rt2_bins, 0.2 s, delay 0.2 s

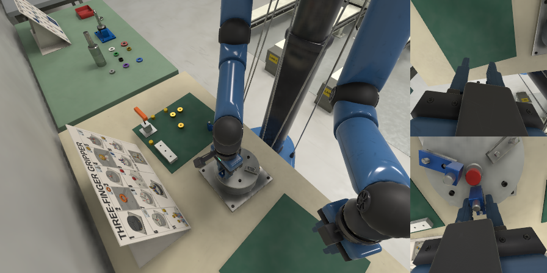R 481 115 105, 0 0 -100, 12 99 0, 27. L 490 426 223, 0 0 -100, -48 -88 0, 35. Base. Camera 730 321 763, -37 -44 -82, -72 69 -5

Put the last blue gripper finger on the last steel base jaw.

0 127 128 151 128 128 128 181 128 128 128 128 128 128 161 128 128 128
